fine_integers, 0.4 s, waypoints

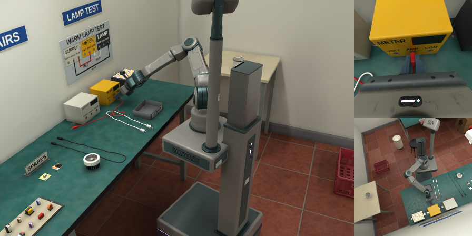R 704 6 40, 70 18 -69, 24 -97 -2, 11. Base. Camera -768 1280 1008, 53 -68 -51, -79 -61 -1
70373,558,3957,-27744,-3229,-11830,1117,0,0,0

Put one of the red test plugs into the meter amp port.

71803,877,3949,-27705,-3244,-11913,48,-11,0,-3
